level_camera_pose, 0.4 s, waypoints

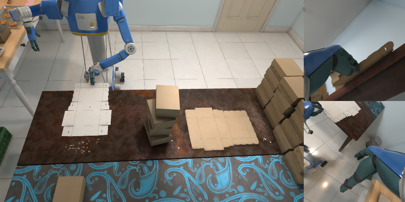R -785 961 1281, -2 93 37, 6 37 -93, 96, tips 15 -12 123, 21 106 124, 4 106 125. L -389 1161 1076, 6 31 -95, -7 95 31, 0, tips 16 -40 124, 20 -50 125, 5 -51 125. Base. Camera 1179, 4 78 62, 100 -5 0
R304740570498593537506537407096t500500500i500500500m500500500 L403790519506531405493595531000t500500500i500500500m500500500 B500500500

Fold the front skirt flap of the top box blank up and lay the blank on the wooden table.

L403788516505558419490581557000t503481492i499511496m500506497
